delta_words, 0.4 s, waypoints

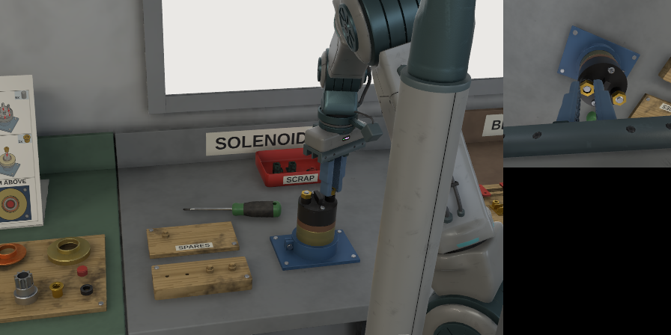R 160 589 1047, 0 100 0, -78 0 -63, 16. Base. Camera 730, 1 47 88, 100 -3 0

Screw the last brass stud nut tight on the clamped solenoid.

R right 0 ccw 3 open 11 B500500500
